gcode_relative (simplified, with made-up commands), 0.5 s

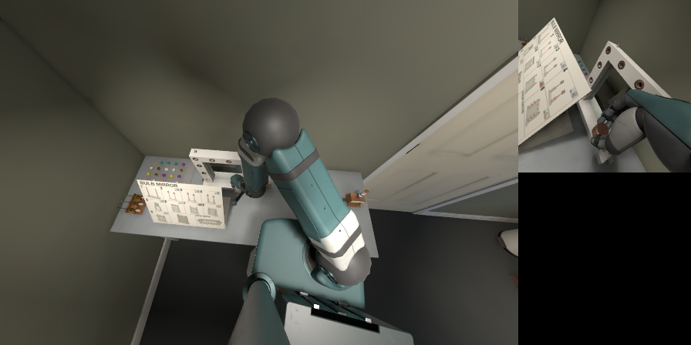R 292 363 242, -11 11 -99, 73 68 0, 19, tips 15 28 124, 21 63 125, 4 62 125. Base. Head 12 62. Camera 3 187 1028, 46 10 -88, 22 -98 0

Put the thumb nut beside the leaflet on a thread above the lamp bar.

G91 G1 X60.0 Y-7.5 Z98.1 A0.3 B0.0 C-6.4 S4.7
